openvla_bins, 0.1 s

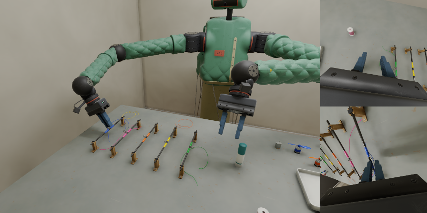R -244 85 861, 47 85 25, -78 26 57, 9. L 224 86 591, -30 95 -12, -86 -21 47, 40. Camera 1304, -2 -90 -44

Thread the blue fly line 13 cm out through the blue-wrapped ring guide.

128 128 128 128 128 128 31 128 128 128 128 128 128 93
